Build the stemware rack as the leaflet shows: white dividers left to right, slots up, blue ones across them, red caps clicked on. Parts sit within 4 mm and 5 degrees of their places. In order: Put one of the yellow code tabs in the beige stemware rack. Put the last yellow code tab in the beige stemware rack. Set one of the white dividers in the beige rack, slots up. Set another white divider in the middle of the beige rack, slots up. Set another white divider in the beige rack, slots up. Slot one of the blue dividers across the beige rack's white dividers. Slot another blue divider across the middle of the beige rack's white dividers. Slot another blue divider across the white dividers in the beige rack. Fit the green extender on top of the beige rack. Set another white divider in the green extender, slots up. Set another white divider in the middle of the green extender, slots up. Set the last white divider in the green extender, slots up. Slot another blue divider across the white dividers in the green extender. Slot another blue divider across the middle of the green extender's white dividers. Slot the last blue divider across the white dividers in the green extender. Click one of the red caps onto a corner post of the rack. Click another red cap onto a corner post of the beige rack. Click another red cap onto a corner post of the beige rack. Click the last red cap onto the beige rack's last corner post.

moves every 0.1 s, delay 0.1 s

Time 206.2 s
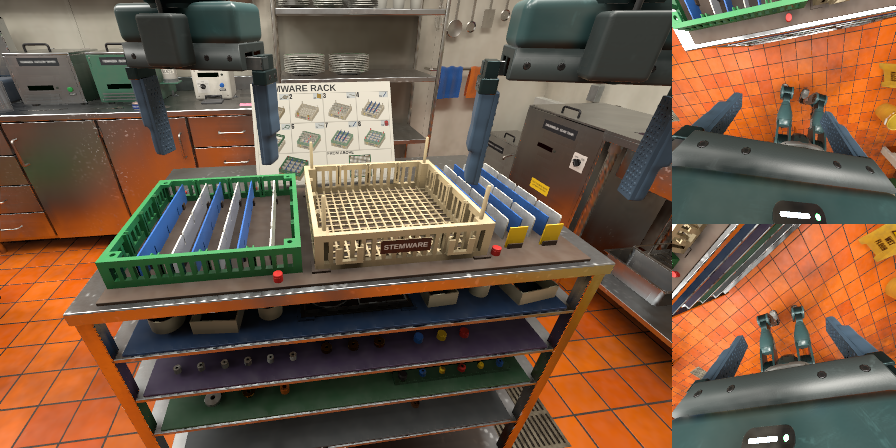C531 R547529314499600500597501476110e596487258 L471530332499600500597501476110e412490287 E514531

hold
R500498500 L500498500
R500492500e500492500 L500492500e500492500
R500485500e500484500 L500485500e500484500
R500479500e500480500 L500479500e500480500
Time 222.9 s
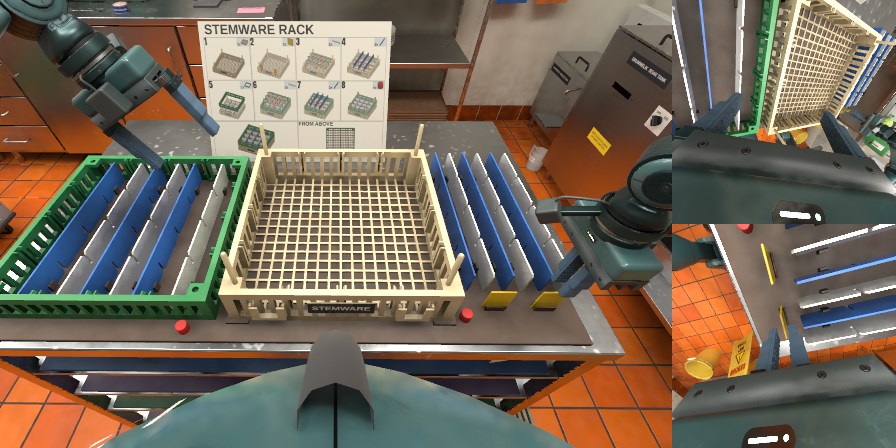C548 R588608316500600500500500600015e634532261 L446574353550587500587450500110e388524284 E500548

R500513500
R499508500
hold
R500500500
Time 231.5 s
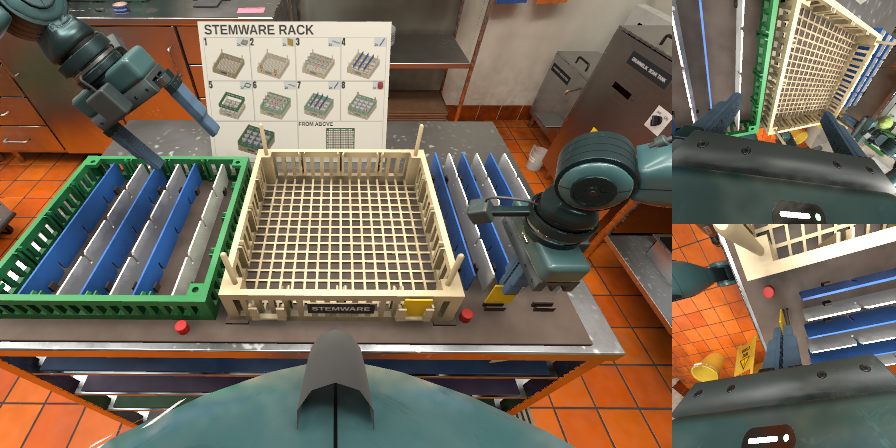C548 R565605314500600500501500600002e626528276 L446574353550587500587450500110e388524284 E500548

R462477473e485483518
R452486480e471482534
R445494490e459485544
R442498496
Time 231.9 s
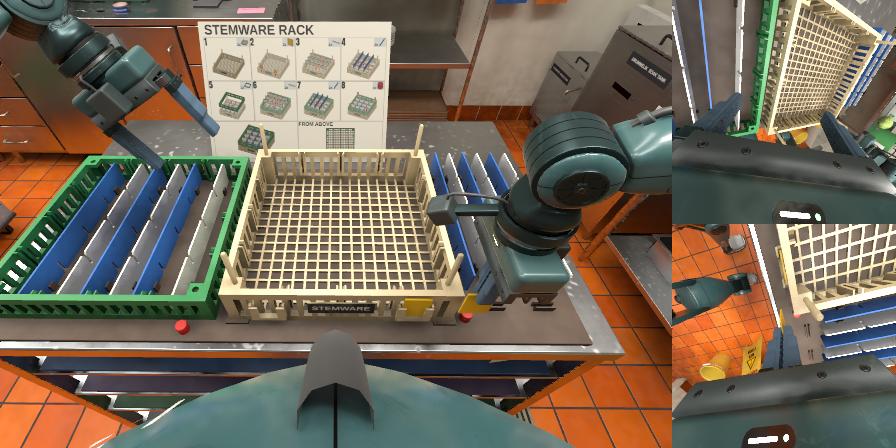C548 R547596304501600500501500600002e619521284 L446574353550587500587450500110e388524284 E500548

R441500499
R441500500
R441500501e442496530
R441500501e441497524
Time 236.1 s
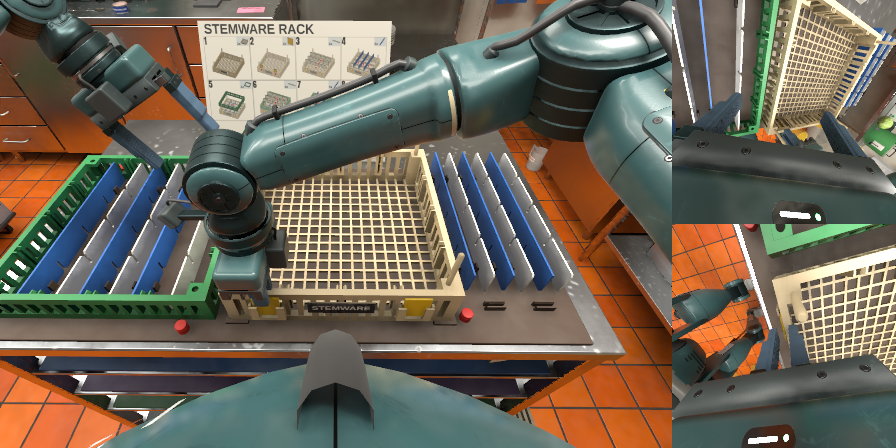C548 R477603309500600500500500600015e548525311 L446574353550587500587450500110e388524284 E500548

R504485502500502500500
R513483506500507500500
R525485512500513500500
R538490519500519500500
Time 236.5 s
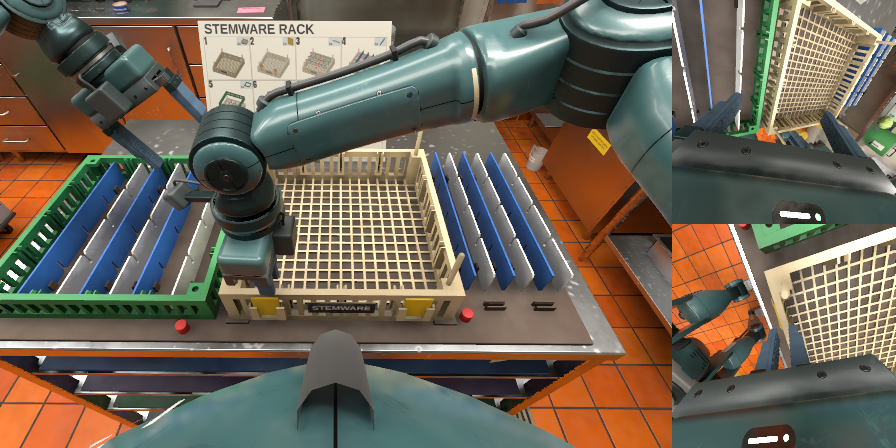C548 R481597311500600500508500600015e552522312 L446574353550587500587450500110e388524284 E500548

R548497523500524500500e544493498
R552500526500526500500e547494495
R552500526500527500500e546497492
R553500526499527500500e543500490
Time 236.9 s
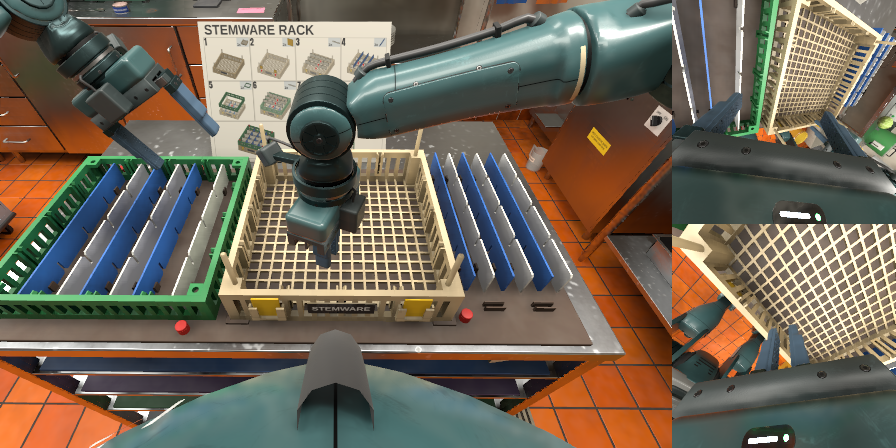C548 R502596322500600500544500590015e571520311 L446574353550587500587450500110e388524284 E500548

R553500526499527499500e540500488
R552500526500527499500e537499486
R552500526500526500500e535501485
R553500527500526500500e533502484
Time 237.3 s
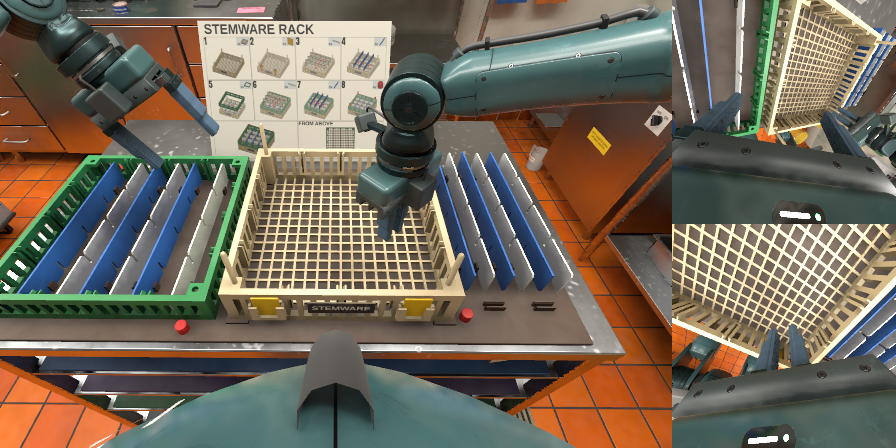C548 R526595334500600500577501564015e590519305 L446574353550587500587450500110e388524284 E500548

R553501527500527499500e529502484
R552500526500527499500e523502486
R551500526500526500500e520503487
R548502524501524500500
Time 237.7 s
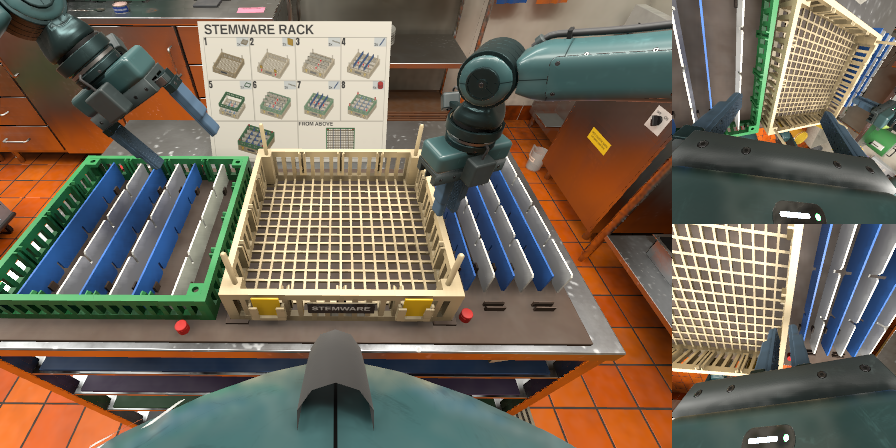C548 R549596346500600499596501528015e603520299 L446574353550587500587450500110e388524284 E500548

R542505521501521499500
R528516514500514499500
R515527507500508500500
R506526503
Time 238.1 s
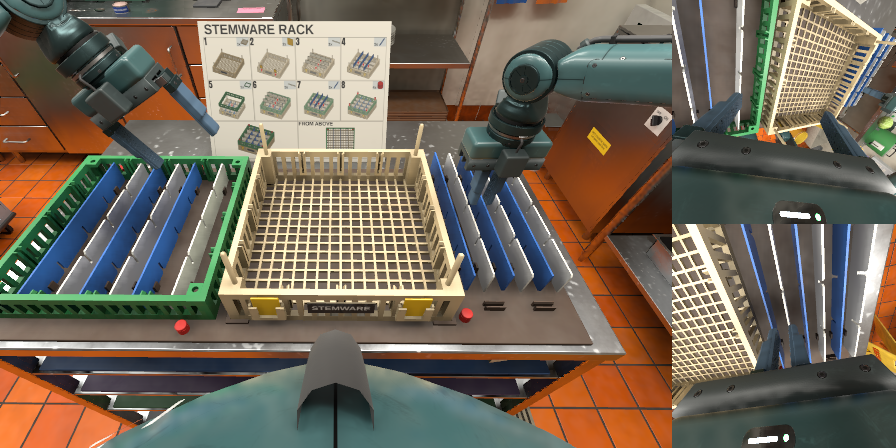C548 R565601353500600500600500501015e608524296 L446574353550587500587450500110e388524284 E500548

R501519501
R499510500
hold
hold
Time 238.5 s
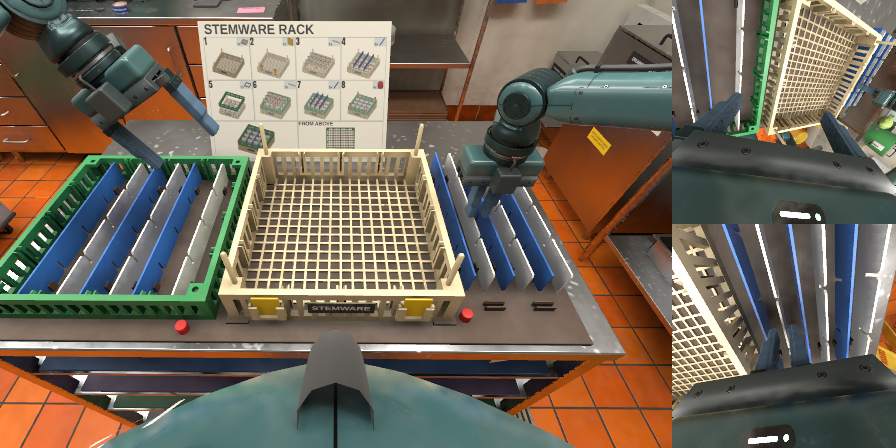C548 R566608354500600500600500500015e608528296 L446574353550587500587450500110e388524284 E500548

hold
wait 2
R500507500
R501514500e497503503
R501517500
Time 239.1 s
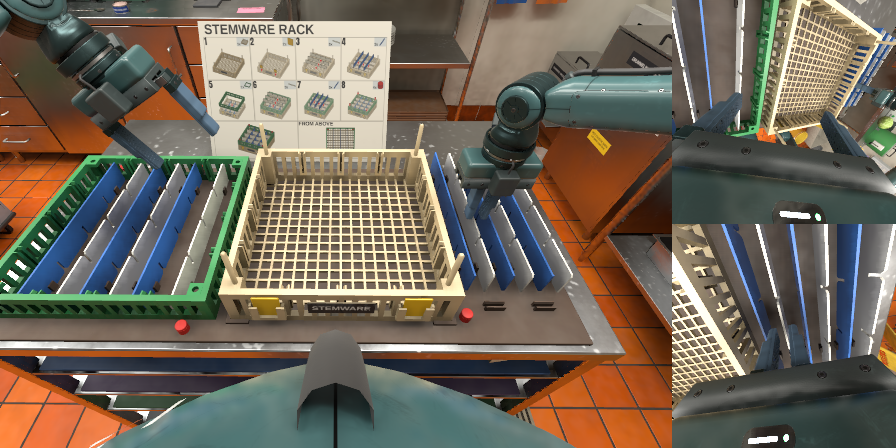C548 R566610354500600500600500500015e608529297 L446574353550587500587450500110e388524284 E500548

R500515501
R500510500
hold
hold
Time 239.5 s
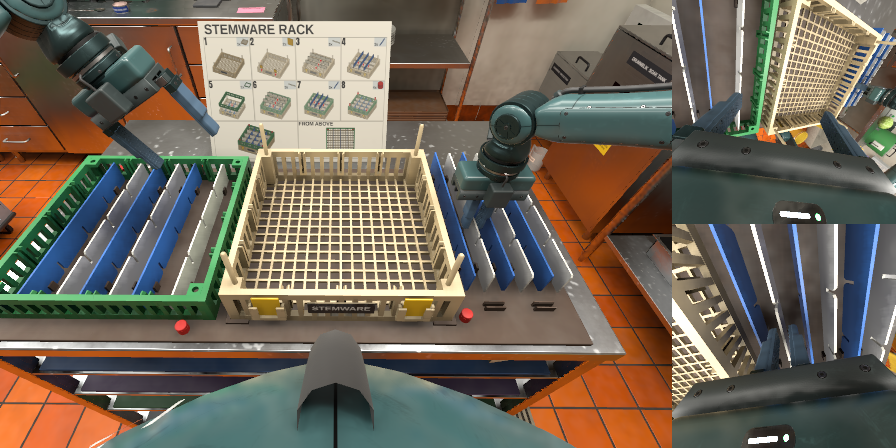C548 R566615354500600500600500500015e607531298 L446574353550587500587450500110e388524284 E500548

R500499500500500500485
hold
R500500500
hold
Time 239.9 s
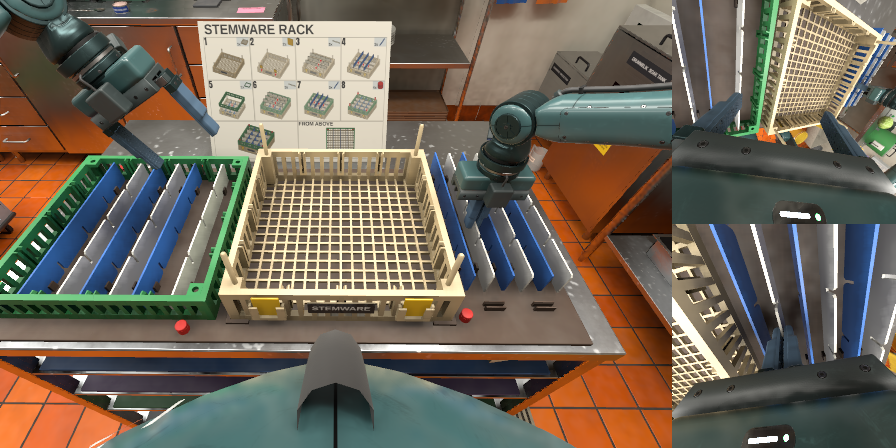C548 R566615354500600500600500500003e607531298 L446574353550587500587450500110e388524284 E500548

hold
hold
R500493500
R500483500
R500467500
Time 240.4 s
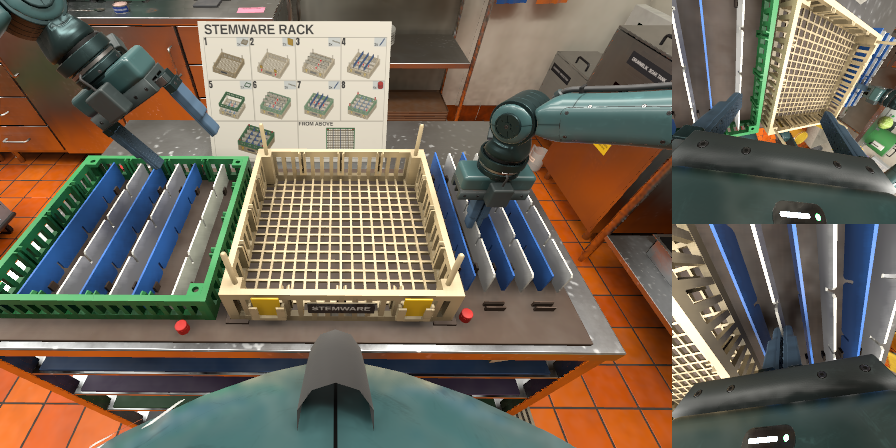C548 R566614354500600500600500500002e607530298 L446574353550587500587450500110e388524284 E500548

R500454500e503478494
R499445500
R497443501500498500500
R491445504500492500500
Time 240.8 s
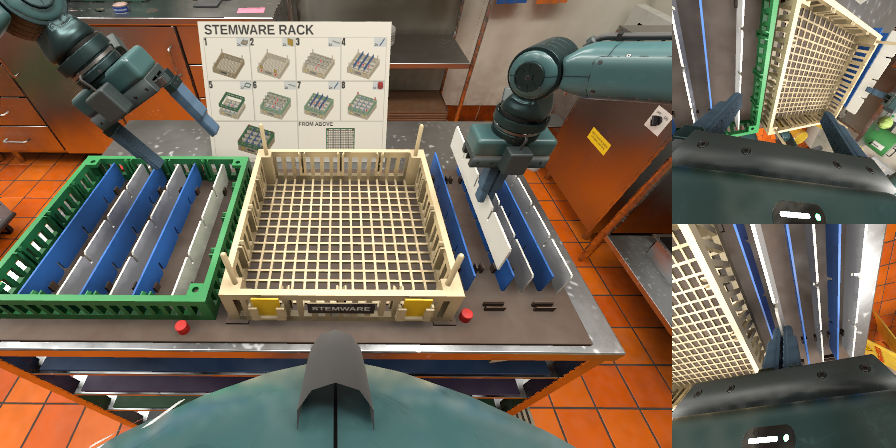C548 R566595354499600500600501500002e609522295 L446574353550587500587450500110e388524284 E500548

R483450507499485499500e484479505
R473464511499477499500e476484512
R466479514500471500500e472493517
R463491515500468500500e470499518
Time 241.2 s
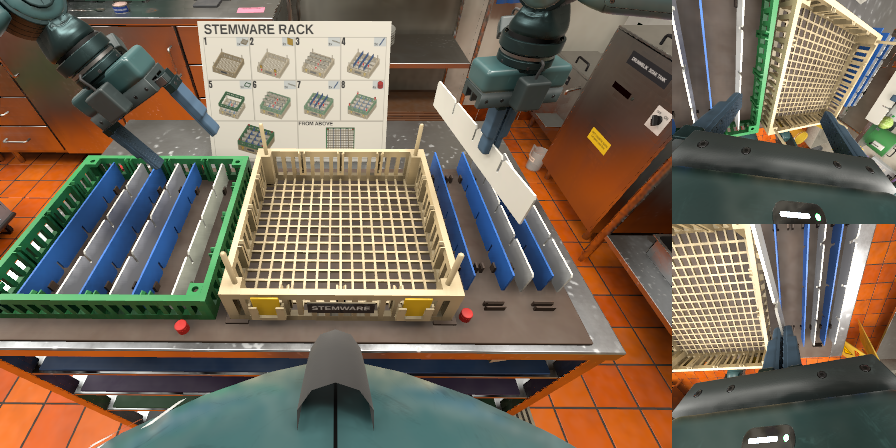C548 R559574357500600500597500522002e603514297 L446574353550587500587450500110e388524284 E500548

R463498515501467500500e469503518
R463501515501466500500e468505517
R463500515501466500500e466505516
R462500515500467500500e462506515
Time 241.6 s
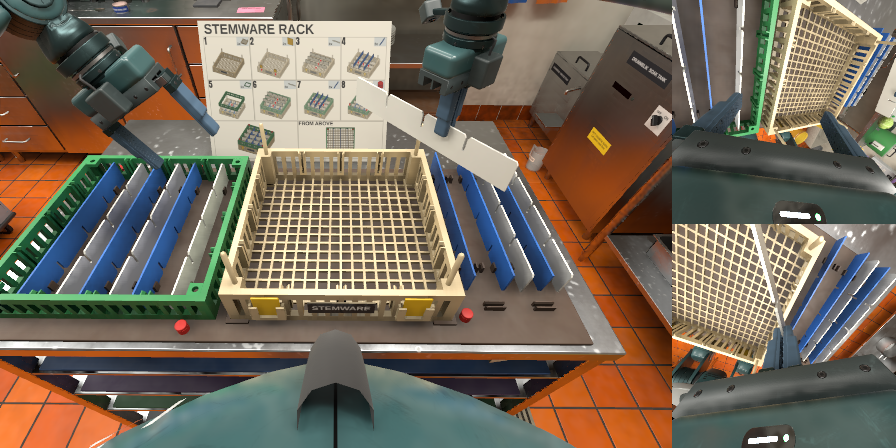C548 R542571363500600500574500567002e588515305 L446574353550587500587450500110e388524284 E500548

R462500515500467500500e461507512
R463501515501467501500e461507510
R465502515501468501500
R471511512501474501500
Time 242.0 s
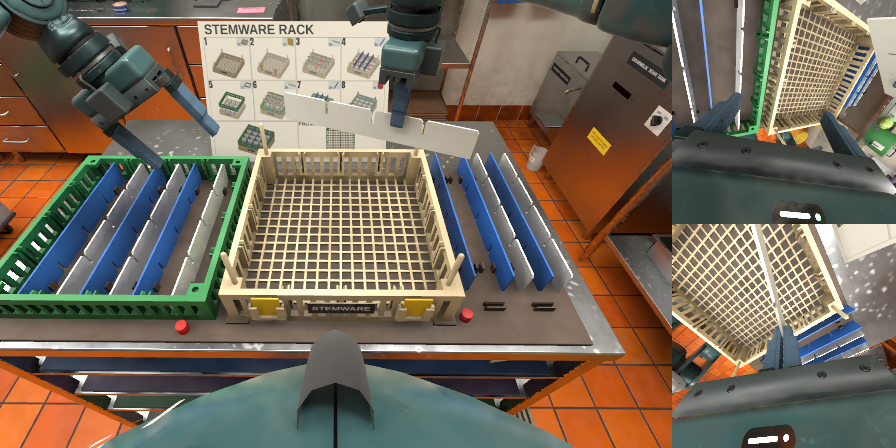C548 R525572370500600500532501595002e571518310 L446574353550587500587450500110e388524284 E500548

R478522509501481501500
R488534506501489502500
R496542502500495503500
R499535501
